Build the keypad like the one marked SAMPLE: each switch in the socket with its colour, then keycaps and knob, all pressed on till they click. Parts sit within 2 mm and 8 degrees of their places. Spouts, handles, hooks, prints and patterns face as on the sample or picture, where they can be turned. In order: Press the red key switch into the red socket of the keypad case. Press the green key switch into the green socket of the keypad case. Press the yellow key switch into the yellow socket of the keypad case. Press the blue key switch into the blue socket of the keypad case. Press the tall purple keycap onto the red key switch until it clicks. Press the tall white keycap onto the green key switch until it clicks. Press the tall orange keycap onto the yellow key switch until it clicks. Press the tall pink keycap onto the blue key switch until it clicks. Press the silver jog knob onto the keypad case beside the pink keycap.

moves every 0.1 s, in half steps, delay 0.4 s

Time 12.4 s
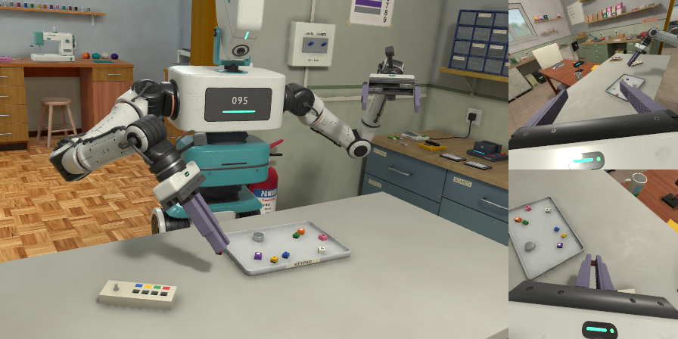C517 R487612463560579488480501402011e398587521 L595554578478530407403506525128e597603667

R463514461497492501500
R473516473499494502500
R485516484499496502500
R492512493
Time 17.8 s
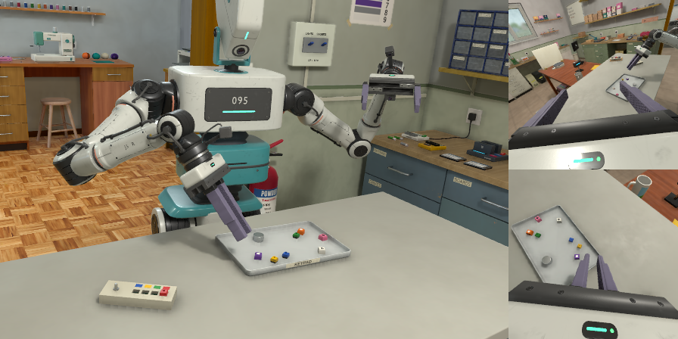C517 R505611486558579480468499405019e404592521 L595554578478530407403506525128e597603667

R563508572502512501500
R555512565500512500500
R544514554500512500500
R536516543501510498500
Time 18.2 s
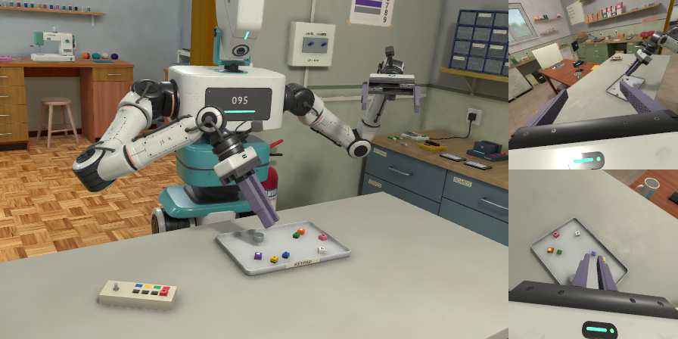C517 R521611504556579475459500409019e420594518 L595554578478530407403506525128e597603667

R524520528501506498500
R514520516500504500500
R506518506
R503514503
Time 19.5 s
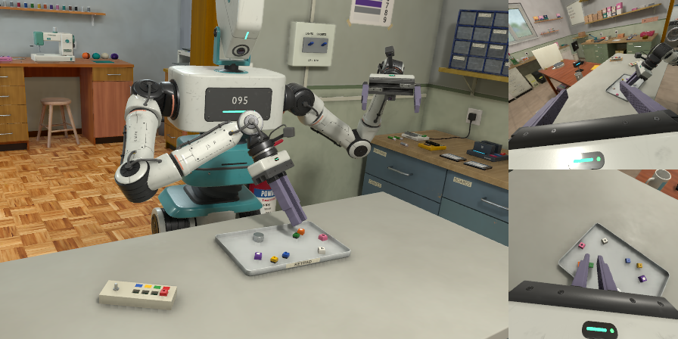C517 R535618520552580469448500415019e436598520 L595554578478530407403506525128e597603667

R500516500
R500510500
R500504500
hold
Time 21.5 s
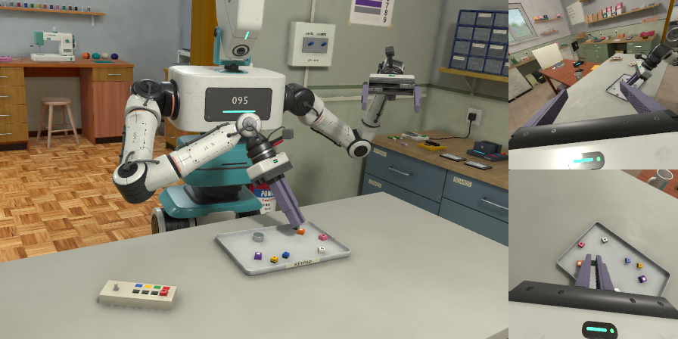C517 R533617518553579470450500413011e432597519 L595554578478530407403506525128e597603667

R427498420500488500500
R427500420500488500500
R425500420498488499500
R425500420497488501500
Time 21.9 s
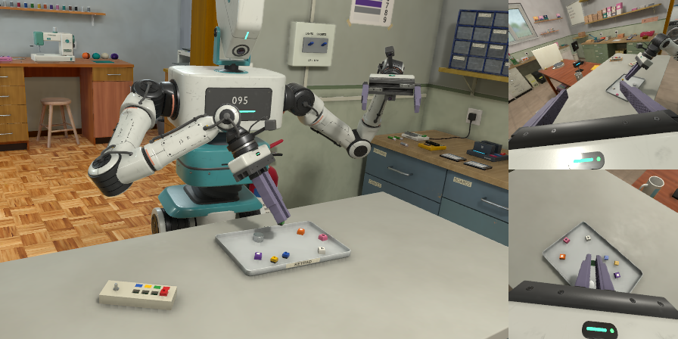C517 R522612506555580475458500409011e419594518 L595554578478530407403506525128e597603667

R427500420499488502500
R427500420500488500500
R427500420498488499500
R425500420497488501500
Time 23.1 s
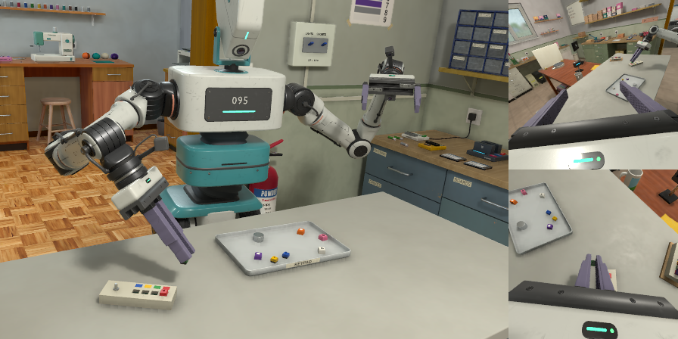C517 R472612453561579492487500401011e398584520 L595554578478530407403506525128e597603667

R493512491
R497510497
R500508500500500500500
hold
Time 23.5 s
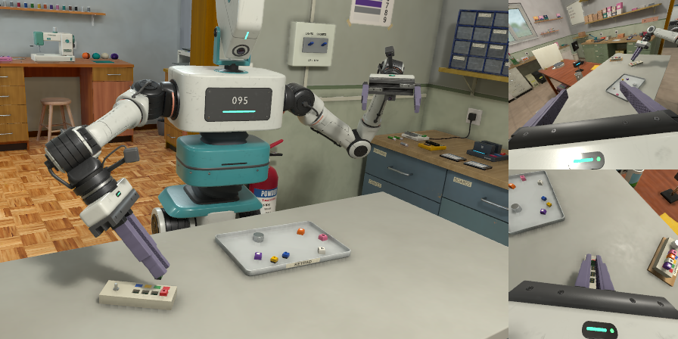C517 R465615445561579497494501400011e403580517 L595554578478530407403506525128e597603667

hold
hold
R500510500
R500520500
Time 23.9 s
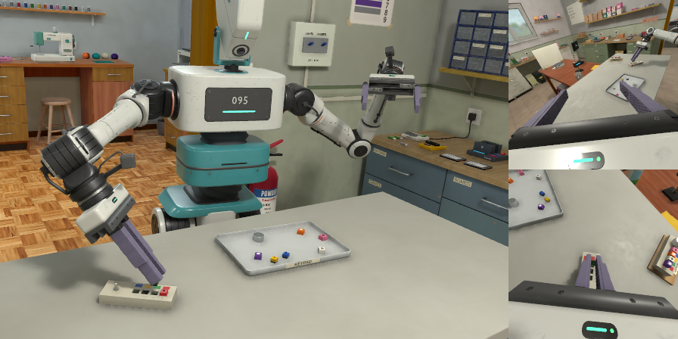C517 R464617444561580497495500400011e404580517 L595554578478530407403506525128e597603667

R500520500
R500514500
R500514500
R499518502
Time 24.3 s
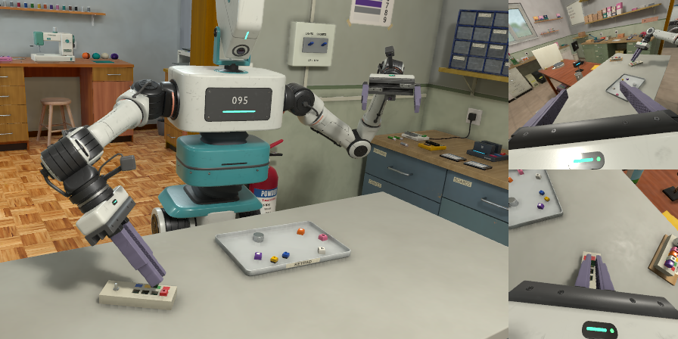C517 R464619444561580497495500400011e404581517 L595554578478530407403506525128e597603667

R497524501501502503500
R495536502504500506500
R492552504507500509500
R490564503507500511500
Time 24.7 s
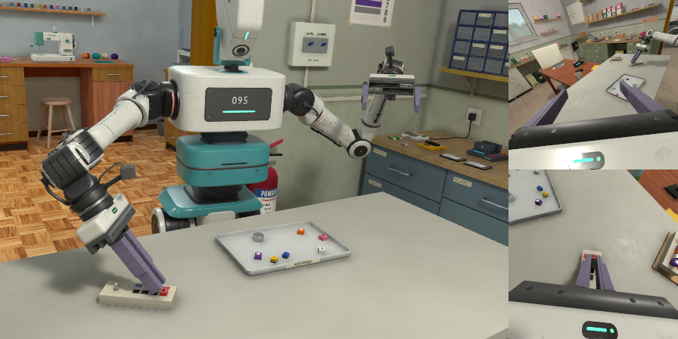C517 R464622444561580497495500400011e404582517 L595554578478530407403506525128e597603667

R490566503507500511500
hold
hold
hold
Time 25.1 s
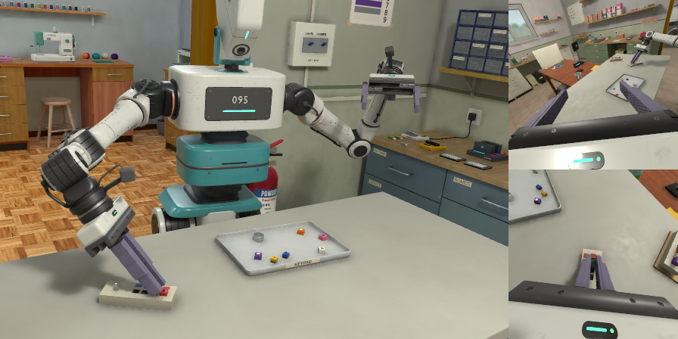C517 R464623444561579497495500400012e405583517 L595554579478530407403506525128e596603667

R493550502505500508512e497506503
R496534501504500506500
R498518499501502503500
R501504498499502502500
R501500496500500500500
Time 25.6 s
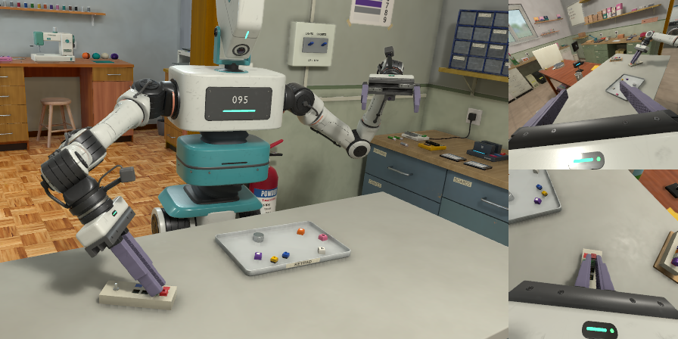C517 R464623444561579497495500400012e405583517 L595554579478530407403506525128e596603667

hold
hold
hold
hold
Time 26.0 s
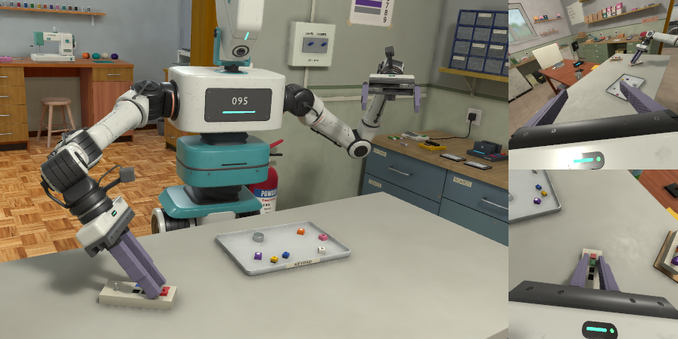C517 R464623444561579497494500400024e403583517 L595554578478530407403506525128e597603667

hold
R500482500
R503462503500502500500
R515454512500506500500
R528458523500510500500
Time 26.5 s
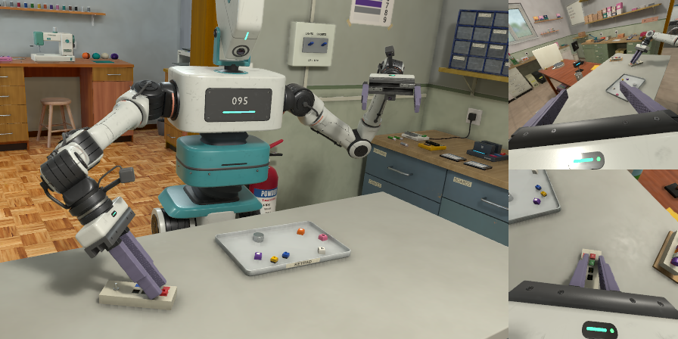C517 R464623444561579497495500400024e404582517 L595554578478530407403506525128e597603667

R545468535500514500500
R560478545499514497500
R570488553499514497500
R574494559501514498500
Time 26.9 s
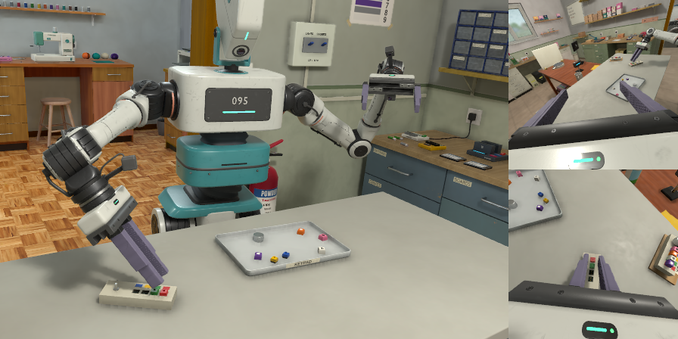C517 R465616445561579496493500400024e402581517 L595554578478530407403506525128e597603667

R577498562503516499500
R578500560501516498500e506510502
R578500560501514498500
R576502561501514498500
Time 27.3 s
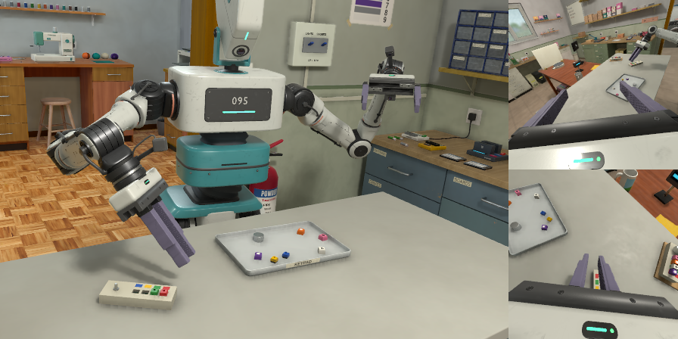C517 R480611456560579487480499402024e397586521 L595554578478530407403506525128e597603667

R576504560501514498500
R574504559501516498500
R569506555500516500500
R563510548500514500500
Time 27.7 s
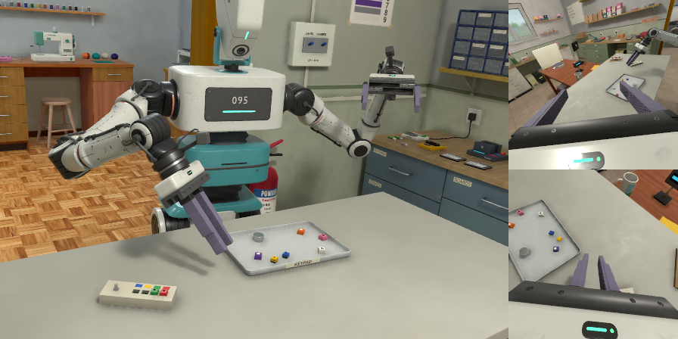C517 R496611469559579480469499405024e400588520 L595554578478530407403506525128e597603667

R552514538501514498500
R538518531501512498500
R526520522501508498500
R517520512500506500500
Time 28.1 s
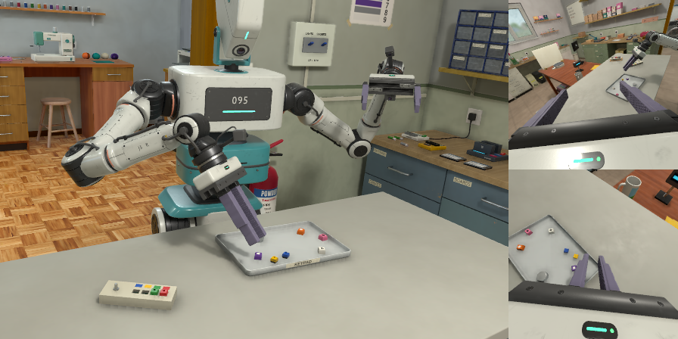C517 R512612481556578473458499409024e410591519 L595554578478530407403506525128e597603667

R507518505
R502514501
hold
hold
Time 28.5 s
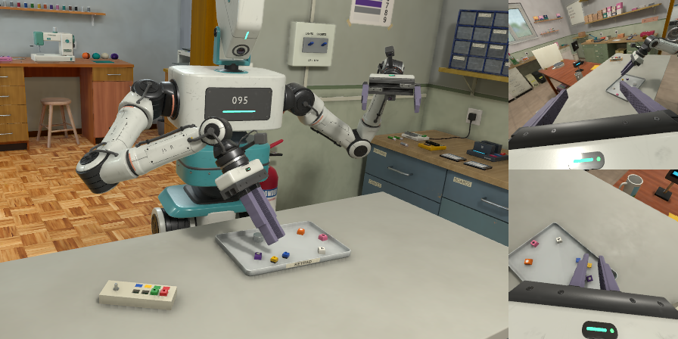C517 R520616487555578469450500413024e416595519 L595554578478530407403506525128e597603667

hold
R498516499
R498530499500498500500
R498532499
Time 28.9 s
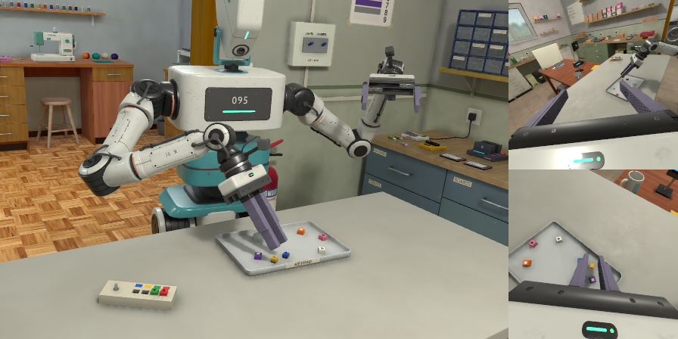C517 R521618488554578468450500414024e416595519 L595554578478530407403506525128e597603667

R500522500
R500516500
R500510500
hold
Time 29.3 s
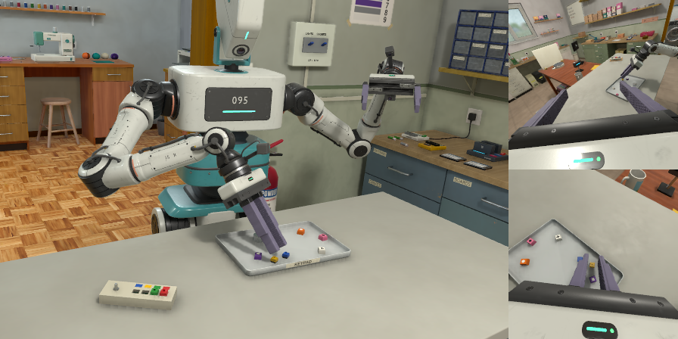C517 R520622488554578469451500413024e415597521 L595554578478530407403506525128e597603667

hold
R500500500500500500476
hold
hold
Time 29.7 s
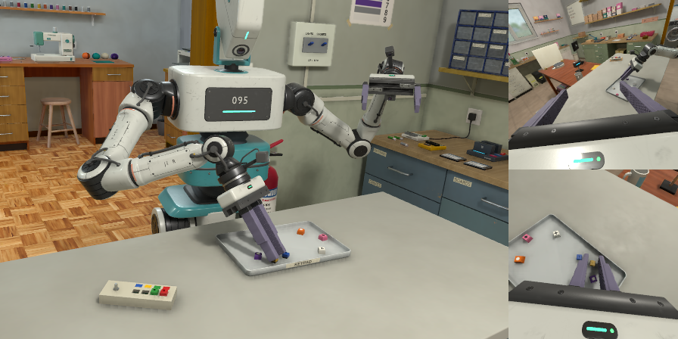C517 R520625488554578469451500413024e414598521 L595554578478530407403506525128e597603667

hold
hold
hold
R500478500
R497456497500498500500
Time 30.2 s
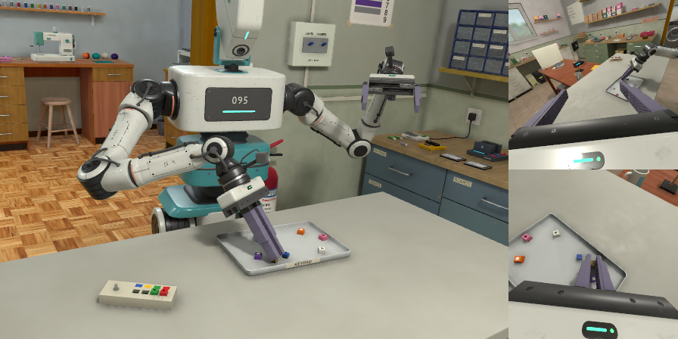C517 R520625488554578469451500413012e414599521 L595554578478530407403506525128e597603667

R484448490502494501500
R470452478502490501500
R451462465500486500500
R436474453500484500500
R424486445500486500500
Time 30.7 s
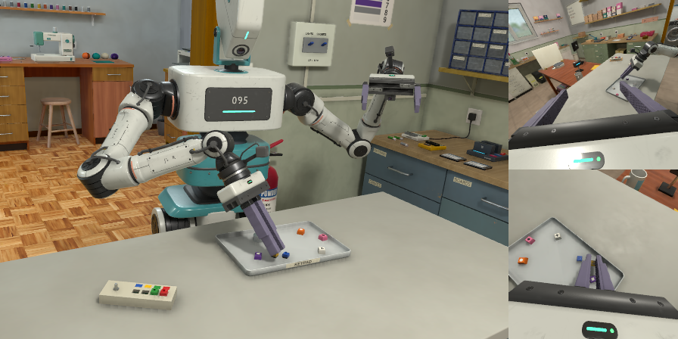C517 R520619487555578470452500412011e414595519 L595554578478530407403506525128e597603667

R419492441500486500500
R419498443500486500500
R419500443500486500500
R417502440500486500500
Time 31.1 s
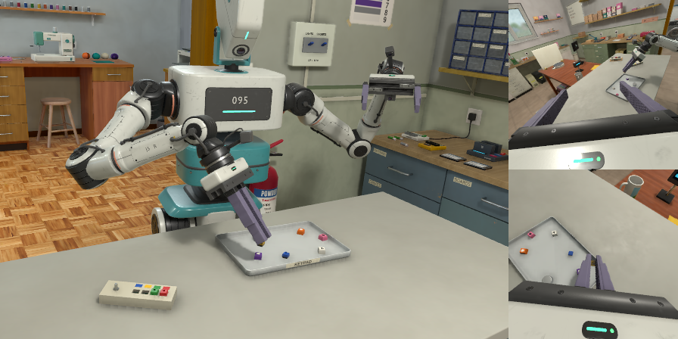C517 R510612480557578475460500408011e407591519 L595554578478530407403506525128e597603667

R417502440499484502500
R419502441497484501500
R419502441497486501500
R424506445500486500500
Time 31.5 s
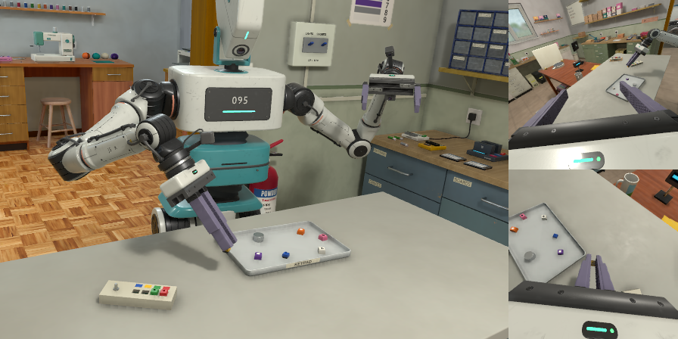C517 R490611466560578483471501404011e395588522 L595554578478530407403506525128e597603667

R432508452500484500500
R446512461499486502500
R458514470499490502500
R471516479499492502500
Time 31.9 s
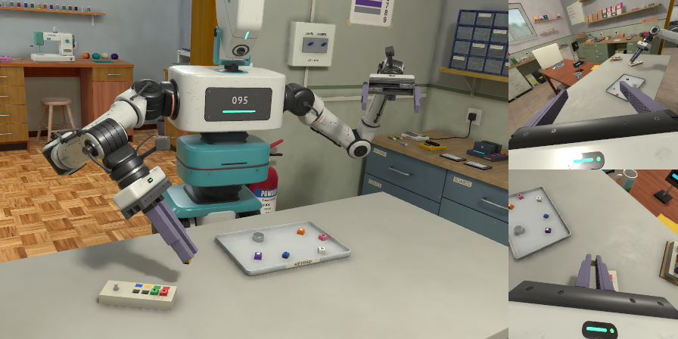C517 R474612455562578488481500402011e394585522 L595554578478530407403506525128e597603667

R483516488497494501500
R492514493
R496510499
hold
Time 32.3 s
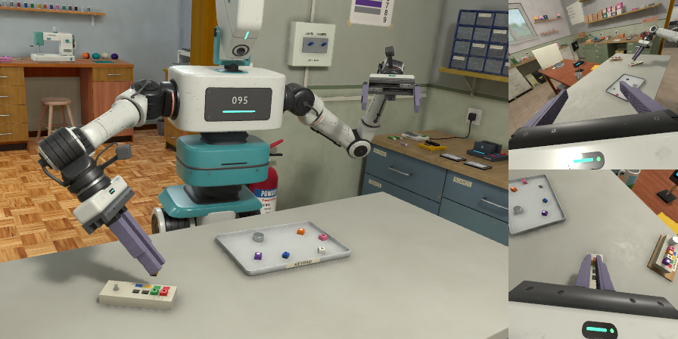C517 R462614446563578496492501400011e399581519 L595554578478530407403506525128e597603667

hold
hold
R500510500
R500520500
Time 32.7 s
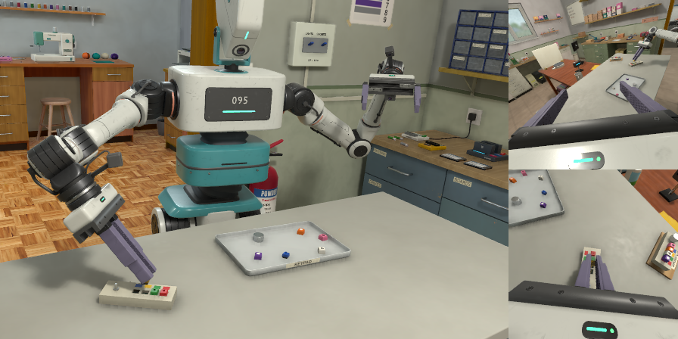C517 R459617444562578496495500400011e400581518 L595554578478530407403506525128e597603667

R500520500
R501516498
R500514500
R500518500
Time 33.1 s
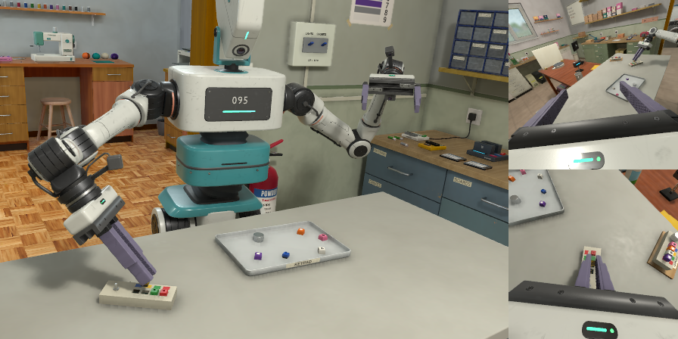C517 R459618444562578496495500400011e400581518 L595554578478530407403506525128e597603667

R497524501501500503500
R495536502504500506500
R494552504507500509500
R492566504509498512500
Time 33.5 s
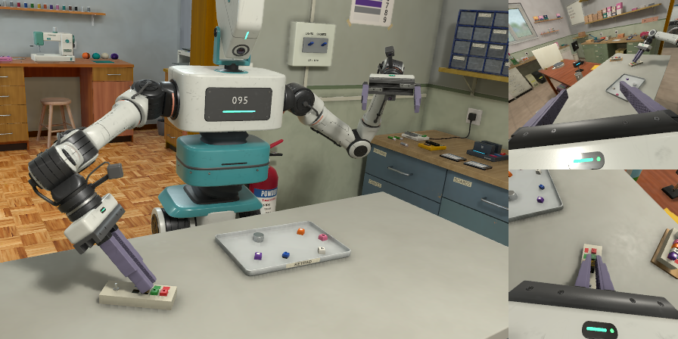C517 R460622444563578496495499400011e400583519 L595554578478530407403506525128e597603667

R492566504
hold
hold
hold
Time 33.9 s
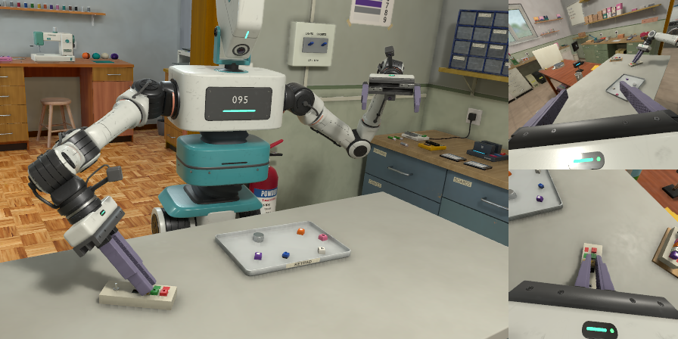C517 R459623444563578497495500400012e401583518 L595554579478530407403506525128e596603667

R493550502505502508512e495506502
R496534501504502506500
R499518497501500503500
R501504496499500502500
R501502498499500502500
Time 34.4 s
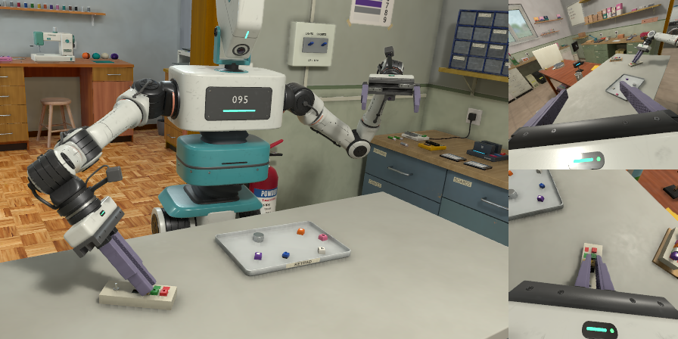C517 R459623444563578497495500400012e401583518 L595554579478530407403506525128e596603667

hold
hold
hold
hold
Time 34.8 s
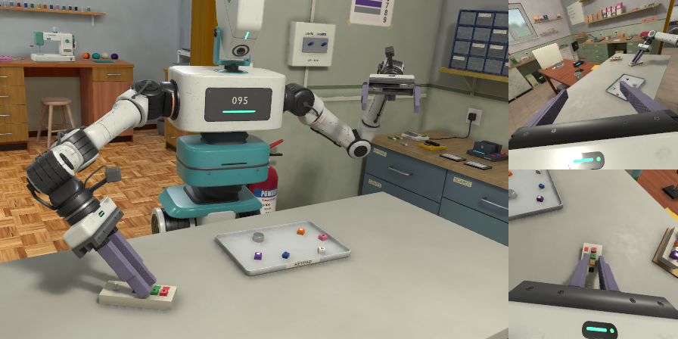C517 R459623444563577497495500400024e401583518 L595554578478530407403506525128e597603667

R500480500
R504462501500502500500
R516454510500504500500
R530460522500508500500
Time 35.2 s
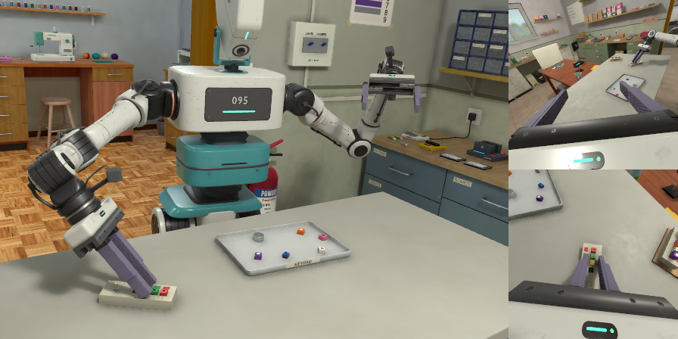C517 R459623444563578497495500400024e400583518 L595554578478530407403506525128e597603667

R547470536500510500500
R562480546500510500500
R572488554501510498500
R579492558501510498500
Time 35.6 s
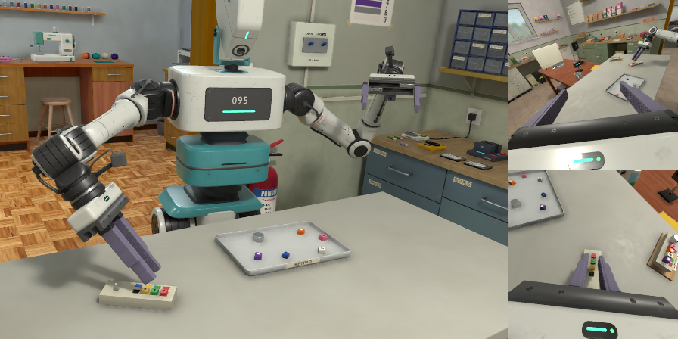C517 R462615445563578495493500400024e400581518 L595554578478530407403506525128e597603667

R579496558500512500500e496510505
R580500561502512501500
R580500561503510499500
R581500559501510498500
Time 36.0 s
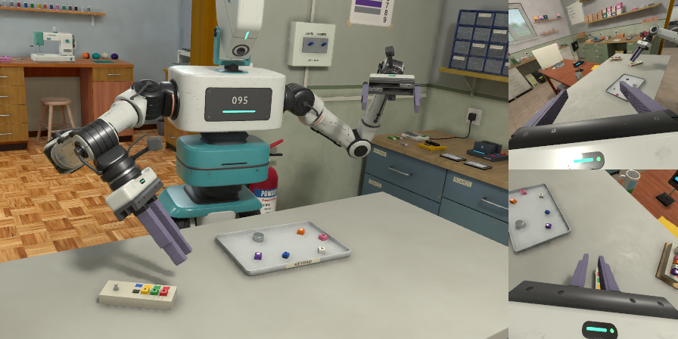C517 R478611457562578489483499401024e395585522 L595554578478530407403506525128e597603667

R581500559501510498500
R578502560501510498500
R579502558500510500500
R579504558502512501500
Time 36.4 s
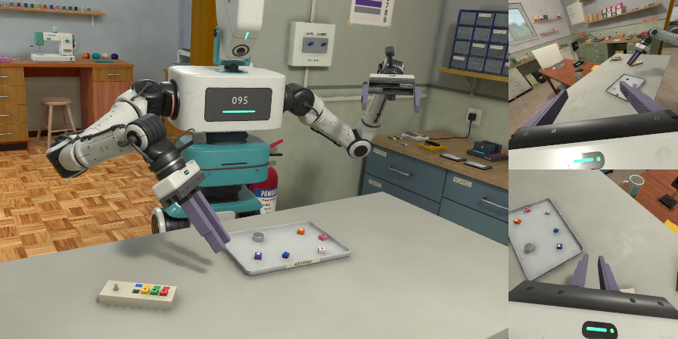C517 R496611470560578484475499403024e398588521 L595554578478530407403506525128e597603667

R574508554502512501500
R563510548500510500500
R551514540501510498500
R540518530501508498500
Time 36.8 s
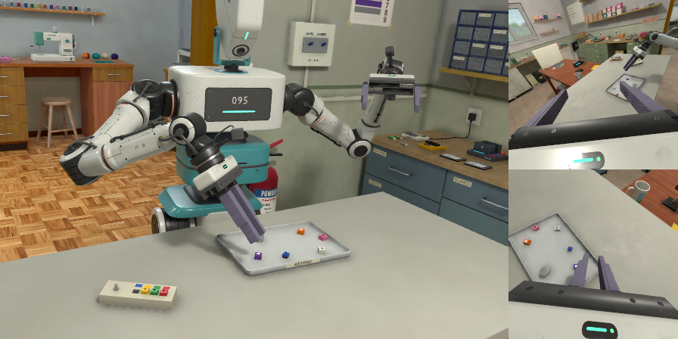C517 R511611482559578479468499405024e405590519 L595554578478530407403506525128e597603667

R527520520500506500500
R517518512500504500500
R508516507
R502514501
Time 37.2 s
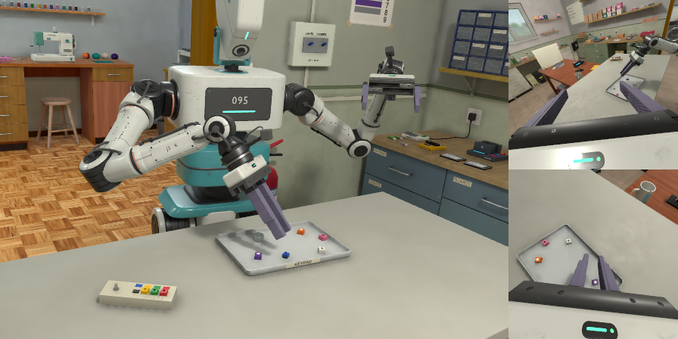C517 R525614492557578475459500409024e418593518 L595554578478530407403506525128e597603667

hold
hold
hold
R500516500
